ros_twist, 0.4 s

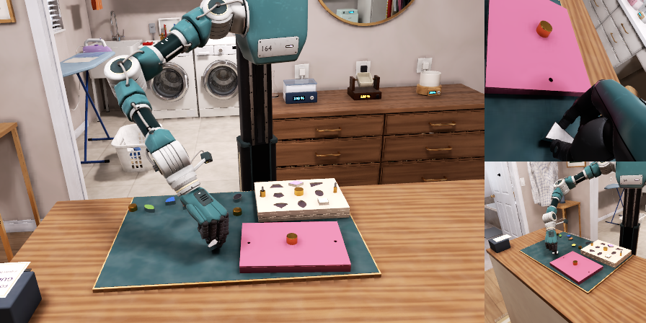R 538 -310 918, 0 0 -100, 80 60 -1, 8, tips 15 29 124, 16 59 125, 7 45 64, -10 42 57, -22 41 52. Base. Camera 1405 -462 1495, -89 24 -39, 27 96 -4

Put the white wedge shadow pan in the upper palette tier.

twist: {linear: {x: 0.000, y: 0.001, z: 0.009}, angular: {x: 0.00, y: 0.00, z: 0.00}}
gripper: {position: 0.000}
thumb: {thumb_x: 0.001, thumb_y: 0.003, thumb_z: 0.000}
index: {index_x: 0.000, index_y: -0.003, index_z: -0.001}
middle: {middle_x: 0.000, middle_y: 0.000, middle_z: -0.004}
ring: {ring_x: 0.001, ring_y: 0.003, ring_z: -0.002}
little: {little_x: -0.001, little_y: 0.002, little_z: -0.002}
cmd_vel: {linear: {x: 0.000, y: 0.000}, angular: {z: 0.000}}
